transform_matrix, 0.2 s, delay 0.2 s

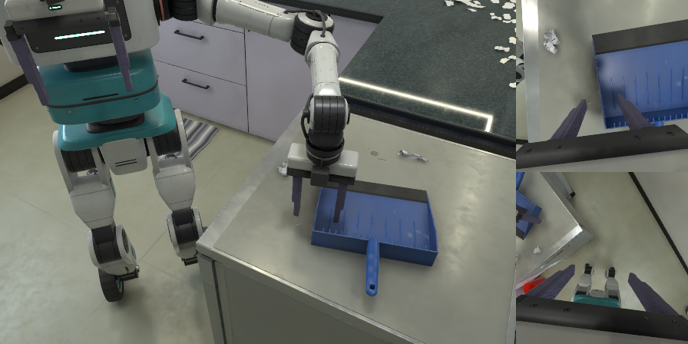R 372 14 333, 0 0 -100, 0 -100 0, 128. L 518 406 39, -1 1 -100, 50 87 0, 73. Camera 1060 128 728, -70 19 -69, 28 96 -2
right matrix: 1.000 0.000 0.001 0.372 0.000 -1.000 0.002 0.014 0.001 -0.002 -1.000 0.333; gripper: 0.128
left matrix: -0.867 0.499 -0.008 0.518 0.499 0.867 0.006 0.406 0.010 0.001 -1.000 0.039; gripper: 0.073

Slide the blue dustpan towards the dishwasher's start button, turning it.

right matrix: 1.000 -0.001 0.001 0.372 -0.001 -1.000 0.002 0.014 0.001 -0.002 -1.000 0.333
left matrix: -0.867 0.499 0.002 0.518 0.499 0.867 0.003 0.406 0.000 0.004 -1.000 0.027; gripper: 0.040
